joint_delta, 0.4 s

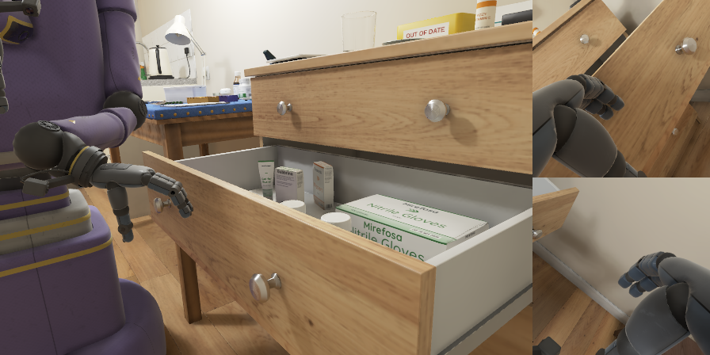R joints 96 10 -98 97 -135 83 -86, 551 21 285, 0 0 -100, 100 0 0, 83, tips 17 -11 104, 26 92 107, 7 92 107. L joints 28 -1 -38 76 -50 -96 94, 536 187 92, 18 33 -93, -47 -80 -38, 83, tips 17 11 104, 26 -92 107, 7 -92 107. Torso joints 212. Camera 1064 61 279, -82 52 -24, 55 84 -6

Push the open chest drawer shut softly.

L505503495494506493509500
